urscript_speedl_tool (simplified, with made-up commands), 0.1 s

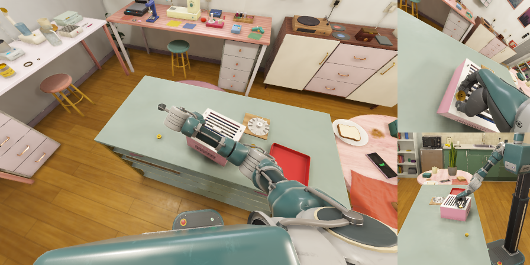R -28 594 397, -2 100 1, 62 0 79, 23, tips 15 23 124, 24 61 125, 6 61 125, -10 40 66, -21 39 59. Base. Head -5 58. Camera 728, 0 85 53, 100 0 0

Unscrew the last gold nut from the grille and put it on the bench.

speedl(in_tool([0.000, 0.000, 0.000, 0.00, 0.00, 0.00]), a=5)
rq_move(203)
set_thumb([0.000, 0.000, 0.000])
set_index([-0.004, 0.010, 0.001])
set_middle([0.000, -0.012, 0.000])
set_ring([0.000, 0.000, 0.000])
set_little([0.000, 0.000, 0.000])
set_base([0.000, 0.000, 0.00])
set_head([0.00, 0.00])
